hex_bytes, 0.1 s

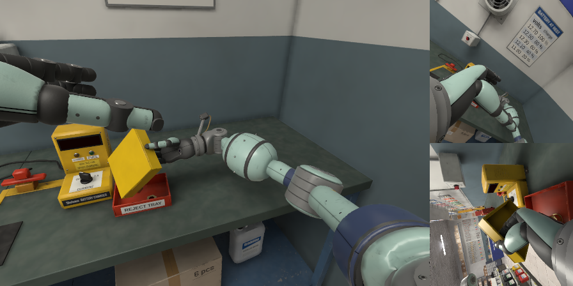R -180 307 522, -58 -40 -71, -76 58 28, 0, tips 16 36 124, 22 51 125, 6 47 122, -12 44 120. L -89 59 186, 66 27 70, 71 6 -70, 96, tips 15 12 123, 21 -106 124, 4 -106 125, -13 -107 122. Camera 516, 0 48 88, 100 -1 0

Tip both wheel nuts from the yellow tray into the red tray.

7FF8048058688747F3FFF800800800800800800800800800800800800800800800800800800000800800800800800800800800800800800800
